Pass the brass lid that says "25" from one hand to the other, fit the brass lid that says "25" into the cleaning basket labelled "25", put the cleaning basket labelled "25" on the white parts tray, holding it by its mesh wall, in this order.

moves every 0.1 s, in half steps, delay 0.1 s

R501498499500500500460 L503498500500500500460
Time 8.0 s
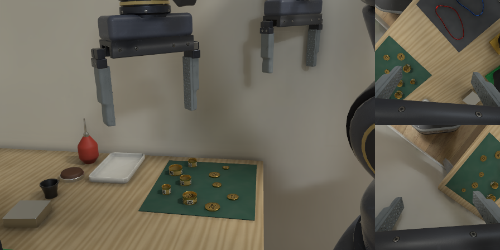C518 R551528428500600500414500449110e618443397 L487533365500600500414500449110e522441304

R498502496500500500460 L504500504500496497460
R491506492500500500460 L509504511498490493460
R478512485 L514512524497482489460
R464516477500500500460 L518516533495476482460
R454522471500500500460 L523518540495472479460
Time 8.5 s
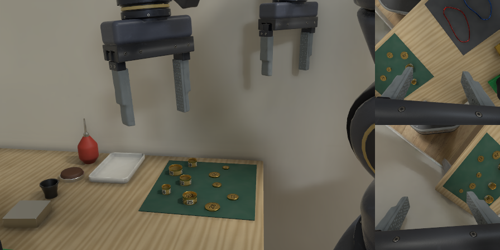C518 R547530426500600500414500449083e616444397 L489534369506600498419504442070e520441307

R451524468501500501460 L523520540495470476462
R449526466501500501469 L524520542495470476500
R449526466 L524520542495470476500
R449526466 L523522543495468479500
R452524469 L523522543495468479500
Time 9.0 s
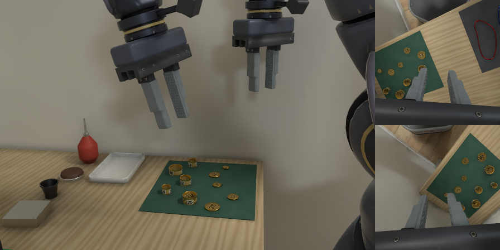C518 R532538417500600500414501449031e602449396 L495540381529596498442516420032e510445322

R462518476 L524522542496470477500
R475512482 L524524542496470477500
R488506489 L523526543495470479500
R497502494 L523528546495470476500
L523530546495470476500
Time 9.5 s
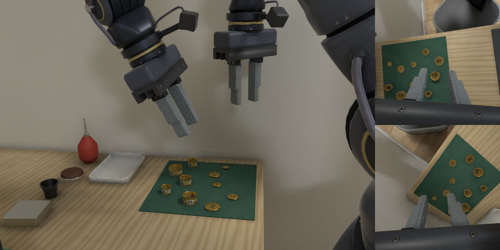C518 R526541413500600501414500449031e596451395 L500546391546589503467520408032e505450331

L523532546495468476500
L523532546495468479500
L521532545495470479500
L520534546496470477500
L520536546496468477500
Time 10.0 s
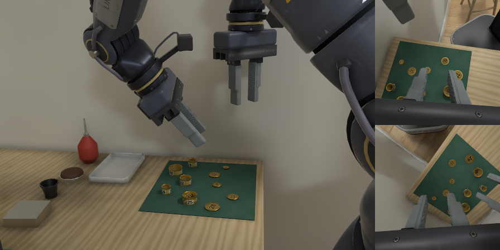C518 R526541413500600500414500449031e596451395 L505555403561578513497519402032e498458341

L520538546495468479500
L520538546495470479500
L520540546496470477500
L520542546496470477500
L517542546494468478500
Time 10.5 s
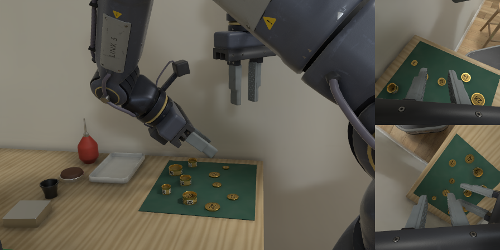C518 R526541413500600500414500449031e596451395 L510566415570565528528511405032e491469349

L517542546495468479500
L517536540496474480500
L512528531498480485500
L508516518500488492500
L504506507500494497500
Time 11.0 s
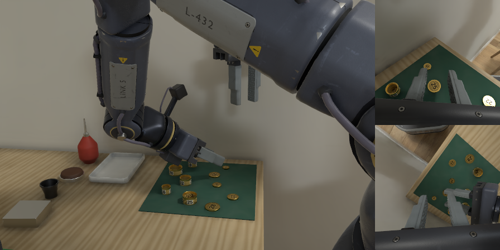C518 R526541413500600500414500449031e596451395 L513575426573555542549501413032e485481354

hold
hold
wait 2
R503498500 L504498498
R506496500 L504496498
hold
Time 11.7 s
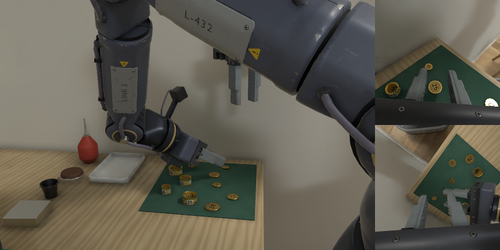C518 R526541413500600500414500449031e596451395 L514576426572554543551500414032e485482354

hold
hold
L503506500
L501514499
L500524500
L500526500
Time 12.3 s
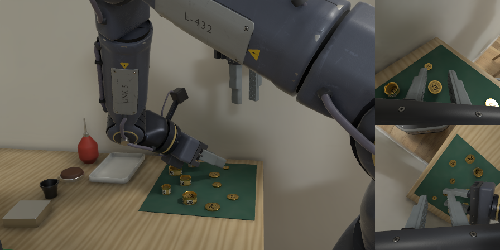C518 R526541413500600500414500449031e596451395 L514577426572554543551500414032e484484355

L503524500
L501518499
L500512500
L500508500499500501500
L503504500
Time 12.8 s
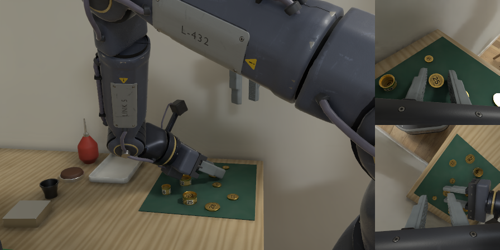C518 R526541413500600500414500449031e596451395 L513583426572554543551500414032e483487356

hold
hold
hold
L503500500500500500497
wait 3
L504500498499500501497
hold
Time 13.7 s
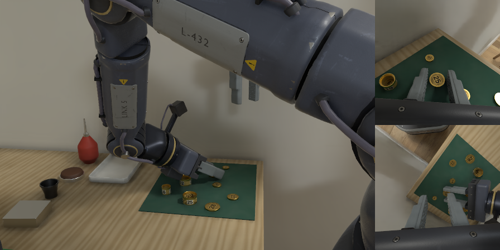C518 R526541413500600500414500449031e596451395 L513583426572554542551500414027e483487357

L504500498500500500497
hold
L504500498500500500497
hold
R501500499
R499506501 L503498500
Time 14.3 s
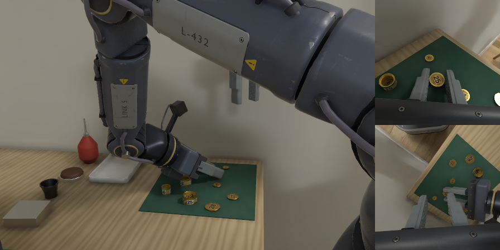C518 R526541413500600500414500449031e596451395 L513583426572554543551500414024e483487356

R496516504 L503496500
R488530510 L503486500
R479546513 L503474497
R472560518 L498462490
R470570521499500501500 L494456478
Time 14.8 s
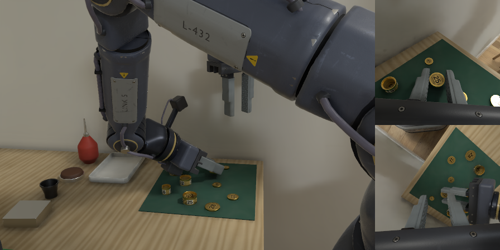C518 R522549416500600500414500449031e592455397 L513580426572555542551500414024e484485356

R472566518 L486458459
R476560511 L480466446
R480548501 L484478452
R484544496 L490486466
R491532495 L498492485
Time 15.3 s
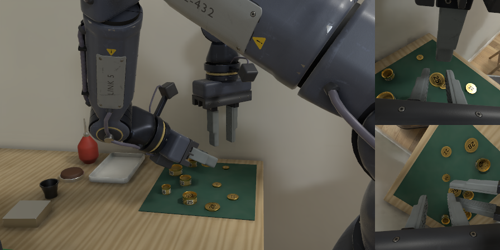C518 R515565418500600500414500449031e580466400 L509571415572555543551500414024e484476346

R496522496
R497508497 L503498500
hold
hold
hold
R498500496
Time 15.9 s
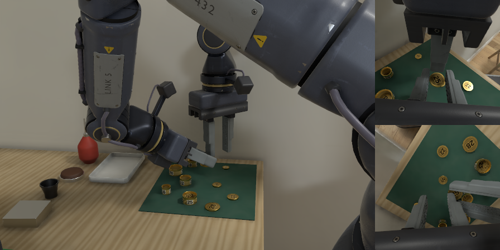C518 R514569418500600500414500449031e579468400 L509571415572554542551500414024e484476346

R493502490
R487504488
R483504486
R481504485
R481506485500498500500
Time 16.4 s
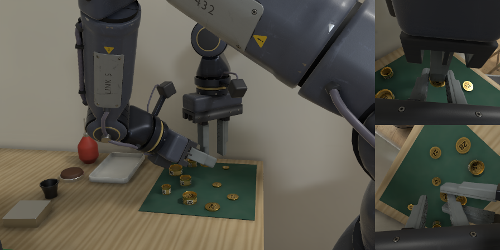C518 R510570416500600500414500449031e576470399 L509571415572554542551500414024e484476346

R487508491
R494508495
R498508496
R500508497
hold
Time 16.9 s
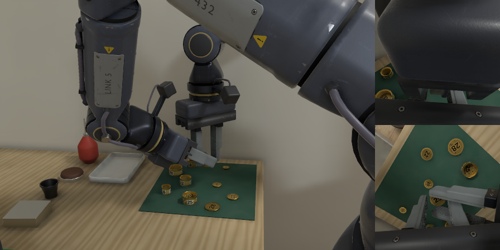C518 R507572414500600500414500449031e573473398 L509571415572554542551500414024e484476346

hold
hold
R504498501
R504498501500500500495
hold
hold
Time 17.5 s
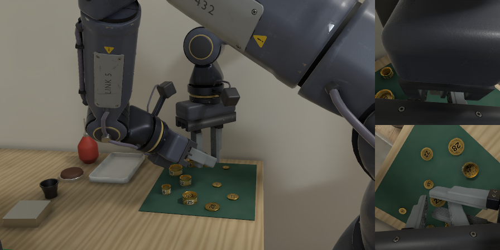C518 R508573414500600500414500449026e573473398 L509571415572554542551500414024e484476346

R503498500500500500495
hold
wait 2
R503498500501500501495
hold
hold
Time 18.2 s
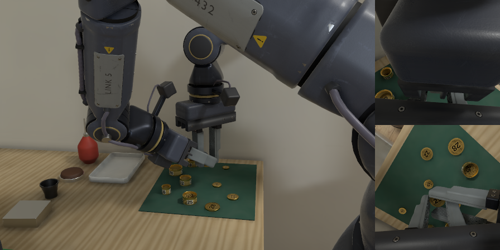C518 R507573414500600500414500449024e573473398 L509571415572554542551500414024e484476346

L501498499500500500521
hold
hold
hold
hold
hold
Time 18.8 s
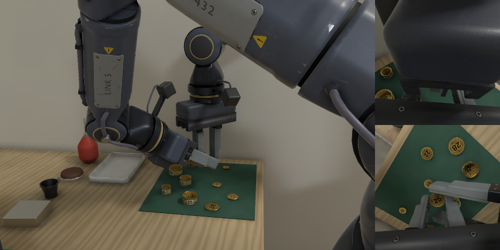C518 R508573414500600500414500449024e573473398 L509571414572554542551500414045e484476346

L501498499
L493498493
L481498485
L465498476500500503500
R503498497 L452496469500502506500
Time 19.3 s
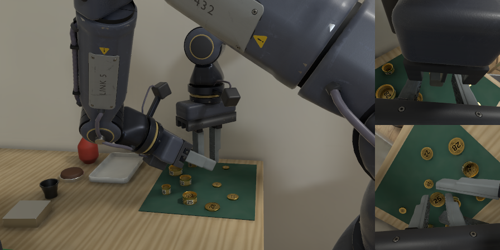C518 R508573414500600500414500449024e573473398 L504571412572555542551500414045e483476344

R498498490501500501500 L444486464500510511500
R492496482506500503500 L443476461499518518500
R483492468509500505500 L442470460499522524500
R474488454513500507500 L440466458500526527500
R470486447516500509500 L439464457498526528500
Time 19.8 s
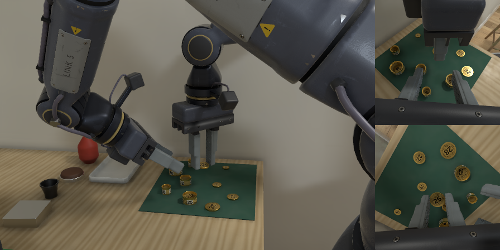C518 R504571408497600506414500449024e572471392 L489565402568566532536508407045e485471341

R470488450516500509500 L439464460498526528500
R477490463512500508500 L438464458500528530500
R486494474506500505500 L439464460500528530500
R495496487503500503500 L441466461498526528500
L444466464498524528500
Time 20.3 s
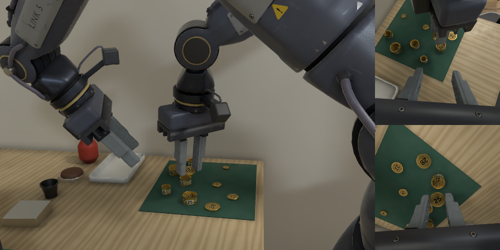C518 R498570399491599514414500449024e570470383 L474557393556581518513513402045e488466338

L456474470499520521500
L471482481499514516500
L487490491
hold
hold
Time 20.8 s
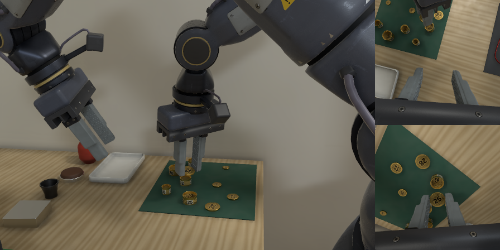C518 R498569399491598515414500449024e570470382 L465553388546588511499513401045e491463337

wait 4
L503500500
hold
hold
hold
R503510500
R503522500499500499500
R504536498497502497500
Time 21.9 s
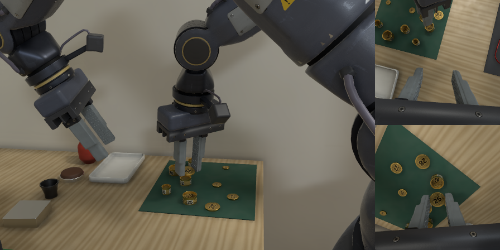C518 R498570399491598515414500449024e569470382 L465553388546588511499513401045e491463337

R503540497494502497500
R503536497496500499500
R501524499
R503516497
R504512498 L504498498
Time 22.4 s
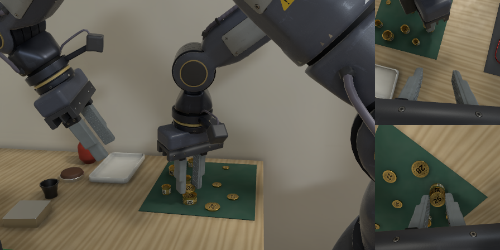C518 R498579399493599512414500449024e566476384 L465553388546588511499513401045e491463337

R504506498496500499500
R504502496493500496500
R504498496491500495500
R504498498490500493500
R503500500490500493500
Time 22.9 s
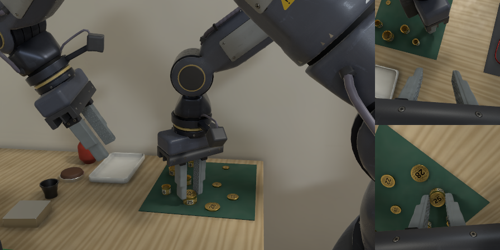C518 R498581398496600507414500449024e565478387 L465553388546588511499513401045e491463337

R503500500491500495500
R503500497
R503500497499500501513
hold
R503498500500500500500
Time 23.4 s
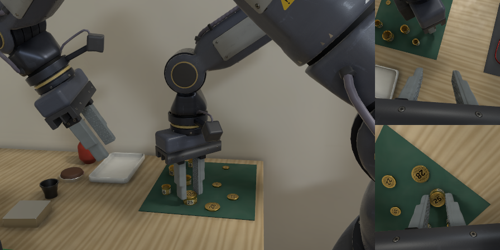C518 R499581398498600502414500449024e565480389 L465553388546588511499513401045e491463337

hold
hold
hold
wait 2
R503490500
R507480501
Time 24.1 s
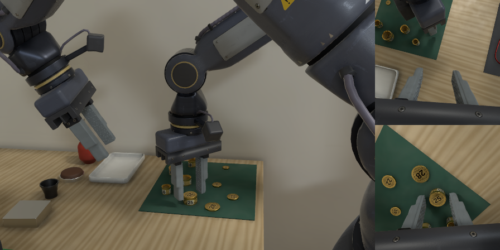C518 R499581398499600502414500449037e565480389 L465553388546588511499513401045e491463337

R520484511499500499500
R530494517497500497500
R529506516
R517508508497500500500
R509512503
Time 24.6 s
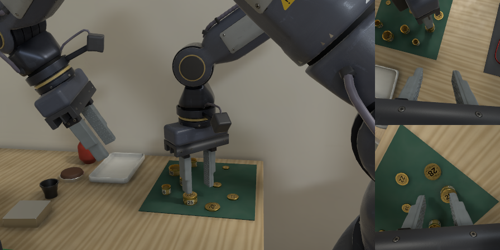C518 R503580401500600501414500449037e568477392 L465553388546588511499513401045e491463337

R503512500
hold
L503498500
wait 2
R503496500
R503490500 L503498500500500500492
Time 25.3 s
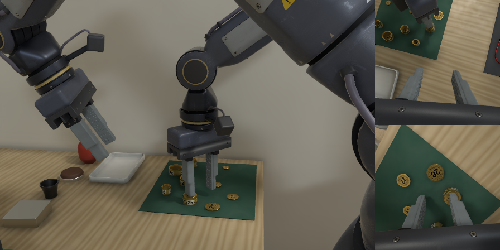C518 R504581401500600500414500449037e568477392 L465553388546588511499513401045e491463337

R503480500 L511502502502504504500
R506472500 L523510505500508508500
R523464502 L541520511501516517500
R541458506 L557532515499520524500
R566452512 L567536519500524527500
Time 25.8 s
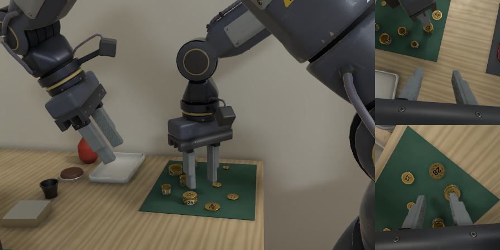C518 R505576402500600500414500449037e570474392 L469556389541591509492513401045e493461337

R583450517 L569538520498526528500
R591448519 L567538522500526530500
R595448518 L570540522500526530500
R594448516 L570540522500526530500
R593448515 L569540523500526530500
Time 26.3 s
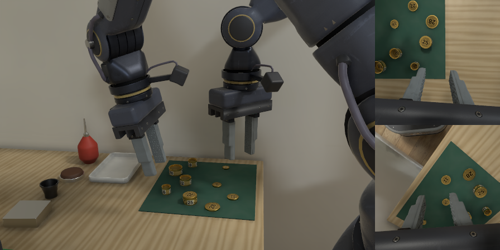C518 R528562406499600500414500449037e591454394 L488567395516599501465507407037e504454344

R583454514 L559540519499522524500
R570462513 L544542514499518518500
R548474510 L524538506500510511500
R530482506 L510530501
R516492501 L501516499
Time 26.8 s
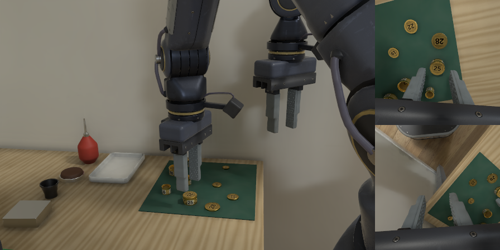C518 R545553409499600500414499449037e606446394 L499577398499600500451500413037e511455355

hold
R501498499 L501498499
hold
L503500500
R501500499 L501504501
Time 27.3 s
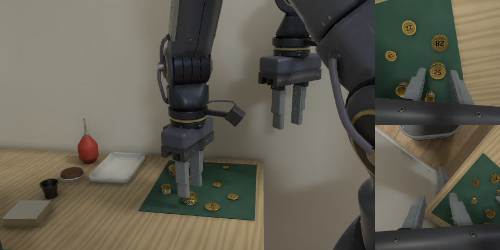C518 R546552409500600500414500449037e606446394 L499579398499600500451500413037e511456355

L501510499
L501518499
L501520499
L500518500
L501514499
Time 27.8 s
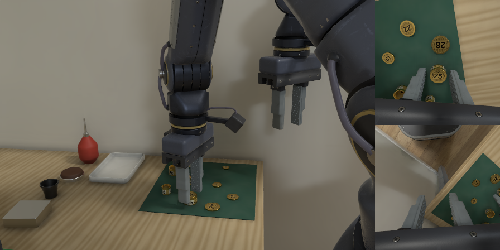C518 R546552409500600500414500449037e606446394 L499582398499600500451500413037e510458357

L501510499
hold
L501498499
L501496499500500500494
hold
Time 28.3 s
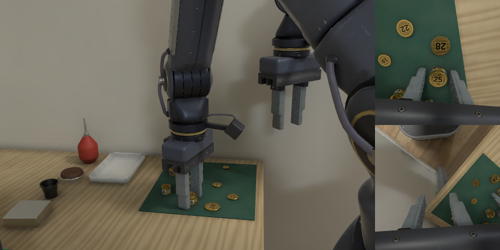C518 R546552409500600500414500449037e606446394 L499585398499600500451500413037e510459359

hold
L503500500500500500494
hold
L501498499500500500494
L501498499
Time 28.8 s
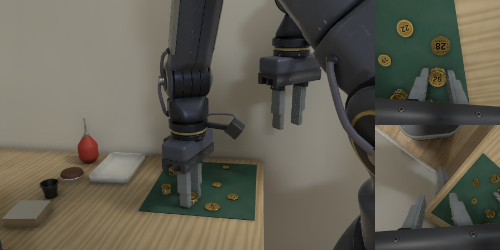C518 R546552409500600500414500449037e606446394 L499585398499600500451500413027e510459359

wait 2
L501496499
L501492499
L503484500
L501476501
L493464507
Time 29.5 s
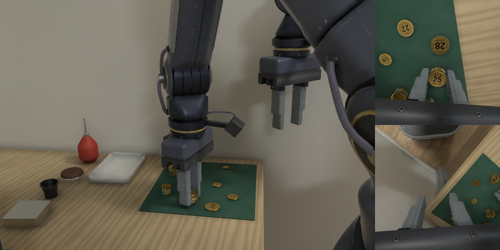C518 R546552409500600500414500449037e606446394 L499583398500600500451500413027e510457357

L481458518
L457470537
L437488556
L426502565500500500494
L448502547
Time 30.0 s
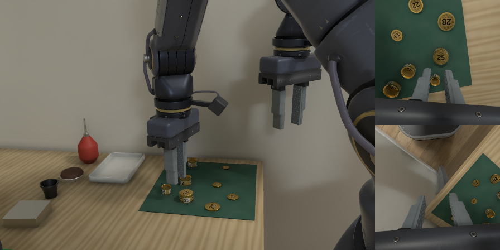C518 R546552409500600500414500449037e606446394 L490576406500600500451500413021e508459357

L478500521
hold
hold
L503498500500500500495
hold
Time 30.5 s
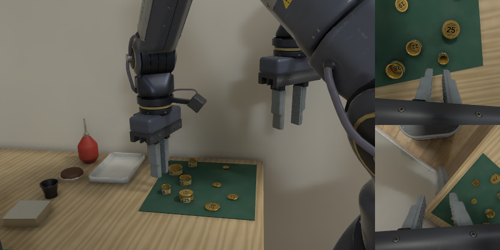C518 R546552409500600500414500449037e606446394 L484577412500600500451500413010e505463360

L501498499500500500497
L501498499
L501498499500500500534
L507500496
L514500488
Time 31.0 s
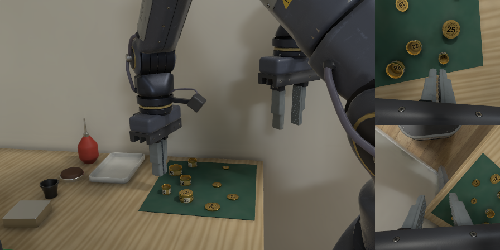C518 R546552409500600500414500449037e606446394 L484577412500600500451500413003e505463360

L526500478
L537502469
L543504463
L545504460
L540502466
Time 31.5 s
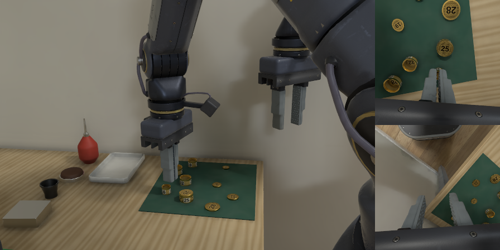C518 R546552409500600500414500449037e606446394 L491578405500600500451500413003e509458357

L530502473
L516500485
L508500494
hold
hold
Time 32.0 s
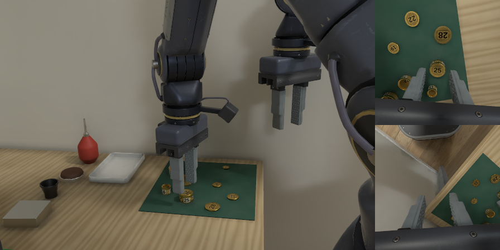C518 R546552409500600500414500449037e606446394 L496578401500600500451500413037e510457356

hold
hold
L501498499
L500498497
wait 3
L503506500
L503514500
L503520500
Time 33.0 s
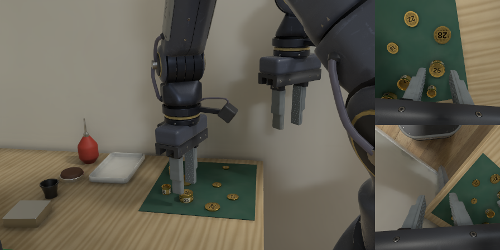C518 R546552409500600500414500449037e606446394 L496579400500600500451500413037e510457357

L501520499
L503520497
L503516497
L503508500
hold
